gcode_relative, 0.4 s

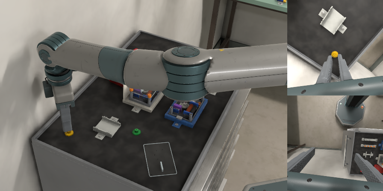R 471 -224 416, 0 0 -100, 0 100 0, 128. L 715 577 42, 0 0 -100, -77 64 0, 18. Base. Camera 121 1153 858, 38 -65 -66, -85 -53 3

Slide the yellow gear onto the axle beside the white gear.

T2 G91 G1 X1.5 Y1.3 Z-15.1
